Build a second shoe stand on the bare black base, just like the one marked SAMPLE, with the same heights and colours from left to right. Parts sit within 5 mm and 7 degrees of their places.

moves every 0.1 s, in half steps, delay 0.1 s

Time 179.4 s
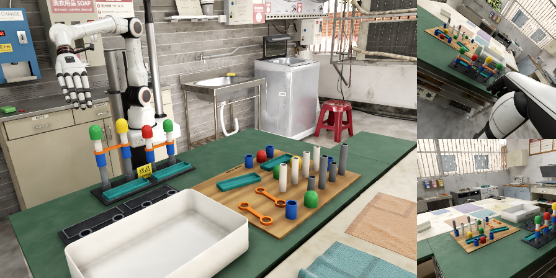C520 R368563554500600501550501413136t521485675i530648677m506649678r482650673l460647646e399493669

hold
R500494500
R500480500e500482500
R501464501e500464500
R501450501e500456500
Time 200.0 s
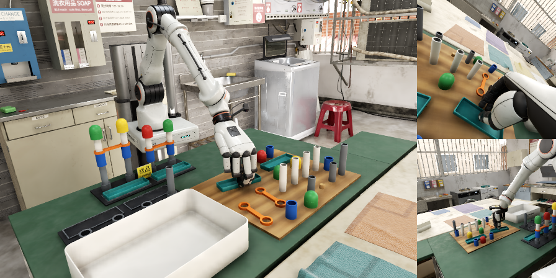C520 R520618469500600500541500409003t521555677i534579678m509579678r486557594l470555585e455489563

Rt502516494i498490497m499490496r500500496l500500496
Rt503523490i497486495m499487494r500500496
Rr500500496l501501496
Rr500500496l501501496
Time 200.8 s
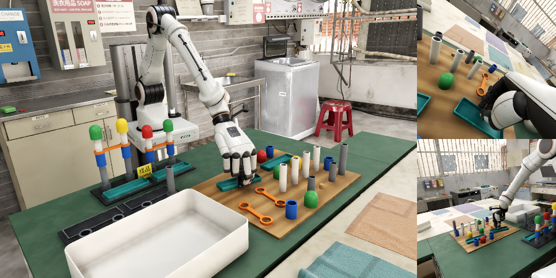C520 R520619469501600500541500409000t521558676i534576678m509576677r486558584l470557576e455489563

R494456500r499501496l500501497
R490422499
R484398499
R476392497500498500500i497489496r500502499l500501499
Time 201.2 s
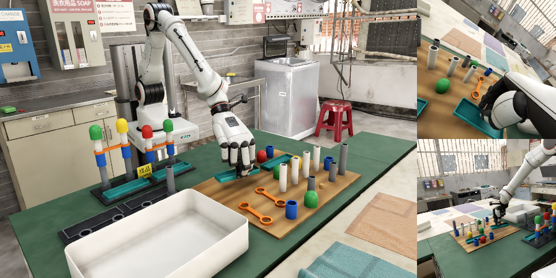C520 R518604468501600499541499409000t521558676i534576678m509576677r486558581l469558573e450484569

R466396496500496500500
R454402491501494501500
R444404490501494501500r499502499
R433410487501492501500
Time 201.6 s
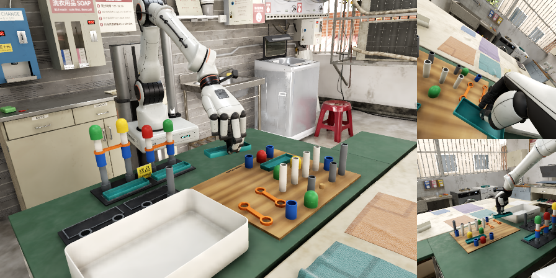C520 R509583466500600499544499410000t521558676i533576678m509576677r486560580l469559572e441480578

R423418486503490500500
R417426484503490500500
R414430484501488501500
R412438484501488501500
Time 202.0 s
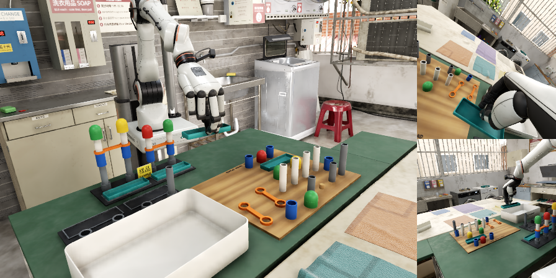C520 R492567463501600500551499414000t521558676i533576678m509576677r485561579l469559572e434477583

R406444481501488501500
R399460480501486501500
R396476480501484501500
R399510480503486503500
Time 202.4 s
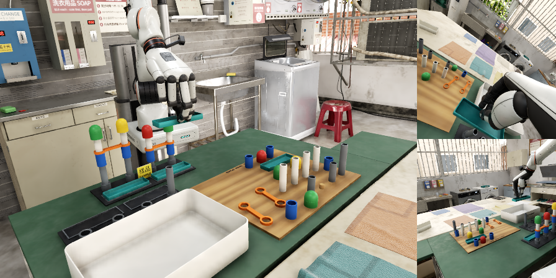C520 R472558459501600500560499420000t521558676i533576678m509576677r485561579l469559572e430477584

R406540481503490503500
R424572485503492500500
R443590488501494501500
R459600492501496501500
